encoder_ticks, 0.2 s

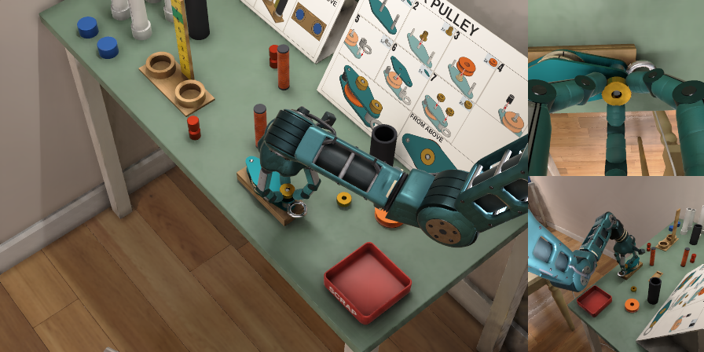R joints -17 23 79 -32 -78 -126, 544 80 66, -1 0 -100, -79 61 1, 21, tips 0 -19 151, 17 10 152, -16 9 151. Torso joints 706. Base. Camera -105 724 1316, 45 -41 -80, -70 -71 -3
1858,2309,2943,1683,1159,618,21,0,-19,151,17,10,152,-16,9,151,706,0,0,2048

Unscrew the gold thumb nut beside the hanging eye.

1890,2267,3011,1825,1266,345,6,0,-11,147,5,3,145,-6,3,146,706,0,0,2048
